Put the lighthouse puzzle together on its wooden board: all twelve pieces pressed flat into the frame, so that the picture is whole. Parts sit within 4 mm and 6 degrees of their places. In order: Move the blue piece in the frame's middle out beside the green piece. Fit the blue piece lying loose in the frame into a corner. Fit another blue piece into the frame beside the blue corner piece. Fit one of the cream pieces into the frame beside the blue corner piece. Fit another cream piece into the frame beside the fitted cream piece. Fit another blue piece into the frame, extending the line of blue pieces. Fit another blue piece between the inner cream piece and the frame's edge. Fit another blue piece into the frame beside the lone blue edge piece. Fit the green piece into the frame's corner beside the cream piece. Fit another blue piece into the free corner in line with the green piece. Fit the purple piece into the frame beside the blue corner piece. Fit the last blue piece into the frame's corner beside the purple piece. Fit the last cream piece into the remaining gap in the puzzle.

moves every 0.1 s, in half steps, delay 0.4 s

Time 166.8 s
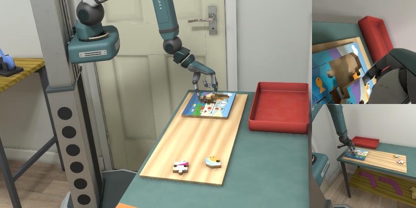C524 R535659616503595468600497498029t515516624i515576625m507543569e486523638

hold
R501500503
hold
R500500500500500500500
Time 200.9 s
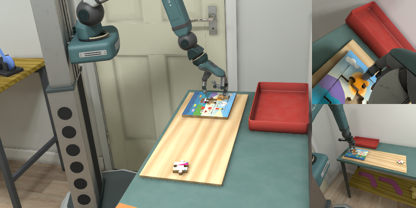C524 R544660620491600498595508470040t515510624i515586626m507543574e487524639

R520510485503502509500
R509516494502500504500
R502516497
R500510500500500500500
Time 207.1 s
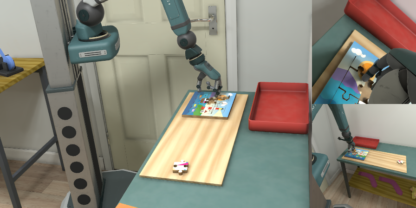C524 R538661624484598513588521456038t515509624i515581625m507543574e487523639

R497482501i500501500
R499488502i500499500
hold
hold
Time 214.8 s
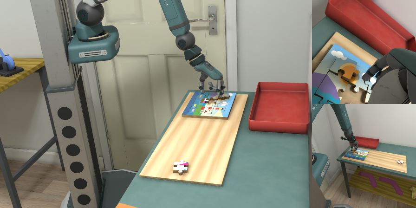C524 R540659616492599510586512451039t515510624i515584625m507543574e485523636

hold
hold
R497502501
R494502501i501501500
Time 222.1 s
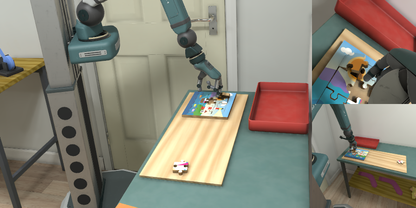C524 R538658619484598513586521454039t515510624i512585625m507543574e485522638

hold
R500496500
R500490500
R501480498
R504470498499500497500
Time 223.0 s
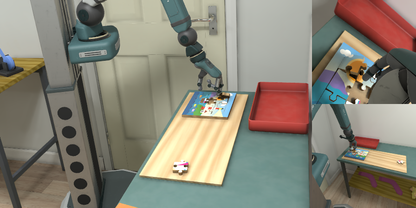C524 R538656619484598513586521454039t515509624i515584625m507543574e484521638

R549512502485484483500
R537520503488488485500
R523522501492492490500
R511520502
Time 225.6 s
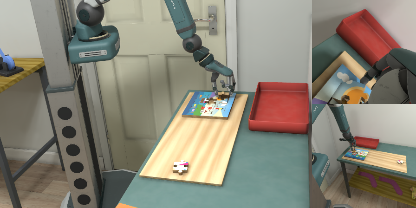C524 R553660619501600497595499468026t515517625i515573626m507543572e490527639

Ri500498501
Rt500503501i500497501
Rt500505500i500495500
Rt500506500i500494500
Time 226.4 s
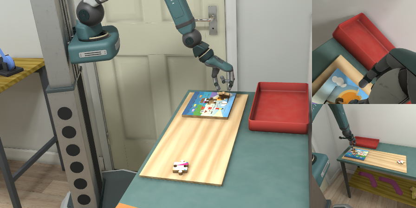C524 R553655619501600497595498468014t516525625i516566626m506543574e488524640

Rt500506500i501493500
Rt500501500i500496500
Rt500487499i498519500
Rt500474500i499528500
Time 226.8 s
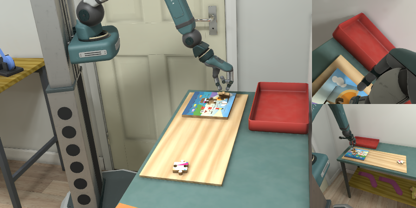C524 R553655619501600497595498468004t515532625i516559626m506543574e488524640

Ri499526499
R499502502i500516499
R499502502501502498500i500506499
hold
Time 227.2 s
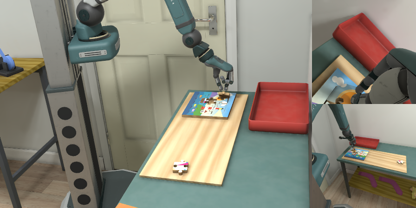C524 R553655619501600497595498468001t515534625i516556627m506543574e488524640

hold
R500502500502502501500
hold
R502502501
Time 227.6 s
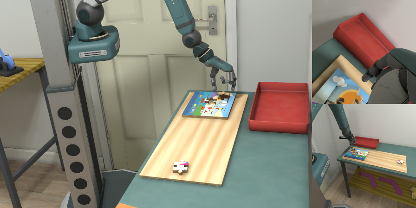C524 R553656619501600497594498467037t515511625i515582626m506543574e488524640

hold
R499502502501502498500
hold
hold
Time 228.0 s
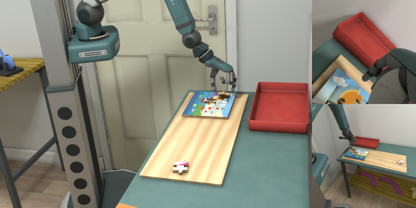C524 R553656619501600498594499466038t515510625i515583626m506543574e488524640

R500502500
R500506500
R500510500
R500514500
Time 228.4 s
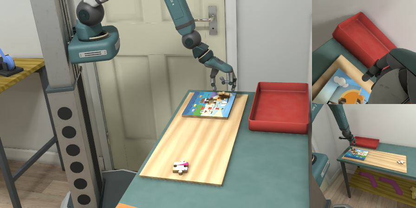C524 R553656620502600499594498465038t515510625i515583626m506543574e488525640

R500516500
R500512500
R500506500
hold
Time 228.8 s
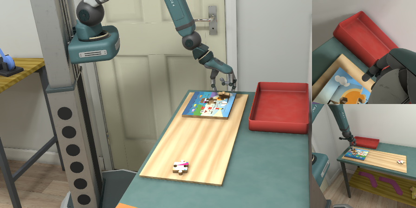C524 R553658620502600499594498465038t515510625i515583625m506543574e489526640

hold
R500504500t500502500i500498500
R500506500t500505500i500495500
R500504500502502501500
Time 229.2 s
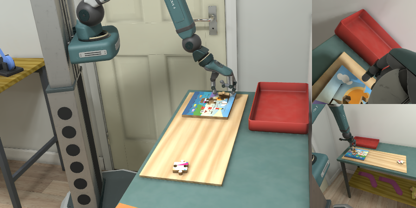C524 R553660620502600499594498465038t515510625i515583625m506543574e490527639

Ri500495500
Rt500504500i500495500
Ri500495500
Rt500504500i500495500
Rt500505500i500495500
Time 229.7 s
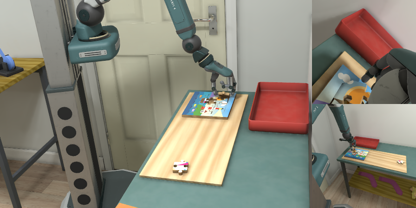C524 R553661620502600499594498465034t515513625i515580626m506543574e490528639

Ri500499500
Rt500503499i500496499
R500496500t501506498i501492498m501500498
R499492497t501507498i501490498m501500497
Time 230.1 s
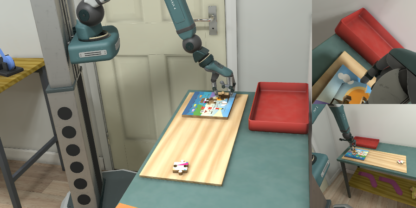C524 R553661620501600500593499464027t515517625i515575626m506543574e490528639

R499488494t500508499
R497484493m500500497
R497484493501502498500m500500497
R499486494m500500497
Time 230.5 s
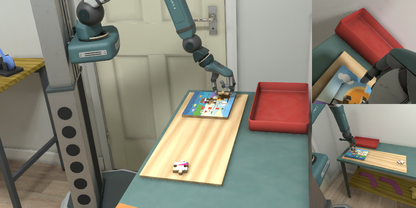C524 R553660620501600500593499464025t516518624i515573625m506543573e490528639

R498488496500502500500
R498490496m500500497
R498494496
hold
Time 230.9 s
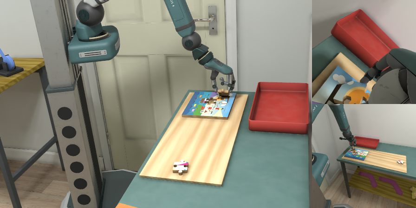C524 R553657618502600500593498463025t515518624i515573625m507543569e489526639

Rm500500497
hold
hold
R495498489500502500500i500493499m500501499
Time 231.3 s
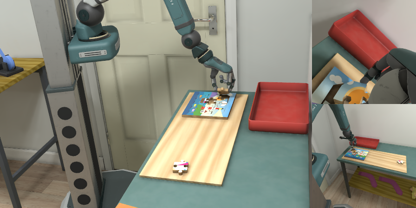C524 R552656618502600500593498463025t515518624i515573625m507543566e488524639

R489496473500506500500t500507499
R480492448500512500500i500494499m500501500
R472490428500518500500t501506499m500501501
R466490414501520498500
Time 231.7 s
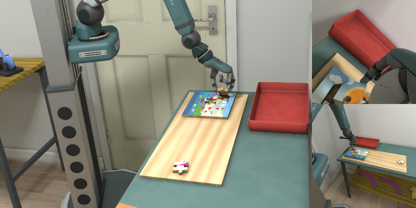C524 R552656617502600500593498463025t515518624i515573625m507543564e488524639

R465492409500522500500m500500502
R465496409500522500500t500506499
R464500410500520500500
R464504410500520500500
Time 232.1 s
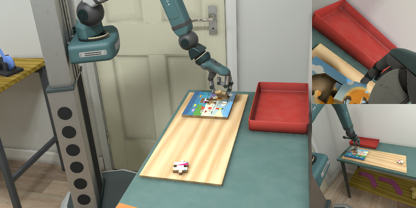C524 R548654606502600500589498454026t515518624i515573625m507545564e485523635

R464504410500520500500
R465506413500520500500
R467506420500518500500
R472512438500512500500
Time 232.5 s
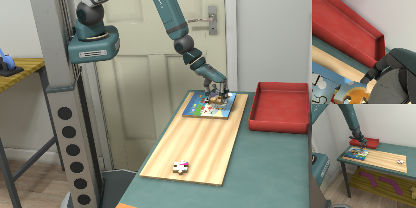C524 R541654588502600500581498442026t515518624i515573625m507545565e481524627

R480518455498508499500
R488524475498504499500
R493526488
R495524494
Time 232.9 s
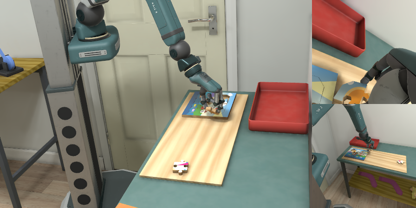C524 R535655572502600501573499431026t515518624i515573625m507545565e477526619

R493520493499500502500
R491518492
R491516492
R493518493499500502500
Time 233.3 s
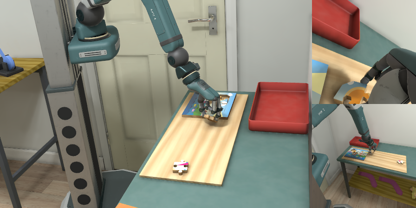C524 R533660567503600500571498429026t515518624i515573625m507545565e477530615

R495516494
R495512497t499505500i501495500m500500501
R497508498
hold
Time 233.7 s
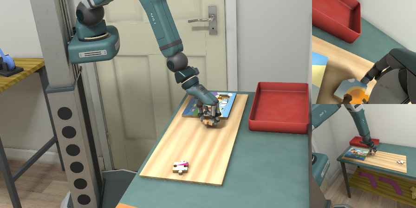C524 R531663566502600500571499429026t515518624i515573625m507545565e477533613

hold
hold
Rt500503500i500497500
R500498500t501500500i500499500
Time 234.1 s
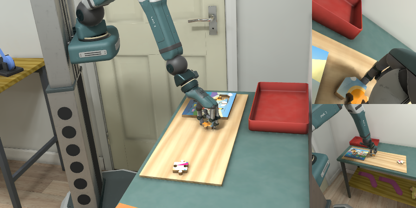C524 R530666565501600499571499429026t514518625i515573626m507544566e478535611

Rt500498500i500502500
R500498500t500496500i500504500
R500494500t500490500i500512500m500500502
R500490500t500492500m500499505
R499484504498500499500t501496500i500506500m500499505
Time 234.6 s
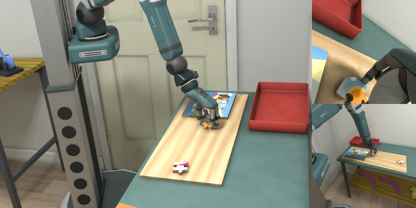C524 R530666565501600499571499429027t514517625i515573626m507545566e478535611

R501480513496498495500i500501499m500499505
R507476536491496489500
R514474561487492484500m500500502
R521476589485486480500
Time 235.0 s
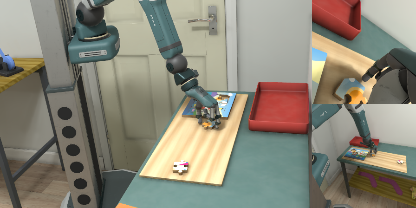C524 R530664565501600499571499429040t514509625i515584626m507544569e477534612

R526482607486484478500m500500501
R531490615492482483500
R533498615502480494500
R536504614512480511500
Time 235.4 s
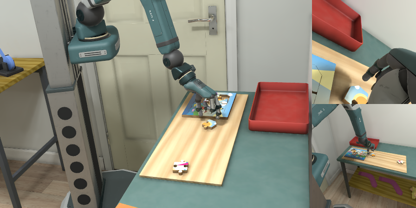C524 R532659573510599492573487433039t515509625i515584625m507543573e478530616

R539508613520480523500
R542506609524480536500
R541506600524480543500
R532502577519486537500
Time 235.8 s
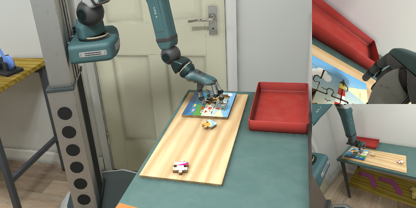C524 R538657596519598491580479444039t515509625i515584625m507543574e483528625

R520500552514492526500
R511500527507496514500
hold
hold
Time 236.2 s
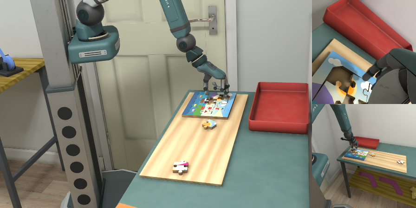C524 R545659617495600508589508455039t515509625i515584625m507543574e486525636

hold
R500502500
R501508498
R501514498
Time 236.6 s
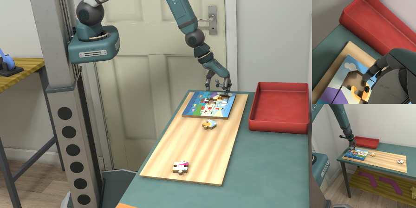C524 R547659622485598512589518458039t515509625i515584625m507543574e488525640

R499518497
R499516497
R499512497
R499506497
R498502496500502500500
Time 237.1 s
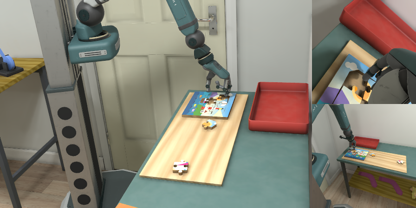C524 R547661622485598512589518458039t515509625i515584625m507543574e489526639

R499500494
R500500493500502500500
R500500493
R501500496
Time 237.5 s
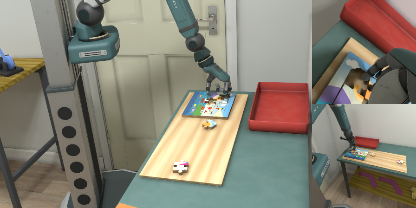C524 R547663621486598512589518457039t515509625i515584625m507543574e490528638

R501500496
hold
hold
Ri499501501
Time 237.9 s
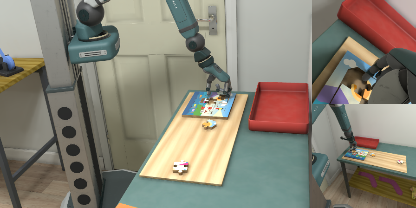C524 R547663620486598512588518456039t515509625i515583625m507543574e490528638

R498500499
R499498502
R498496503i499502500
R495488504
R492482502i500501499
R485484494498502496500
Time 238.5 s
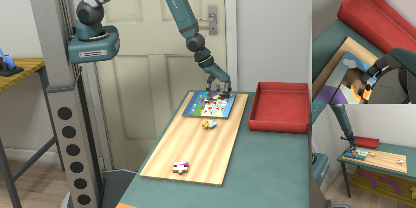C524 R547663620486598512588518456039t515509625i515583626m507543574e490528638

R480494487497504493500i500499500
R483506486499504494500i500499500
R490512490499504497500
R495514497
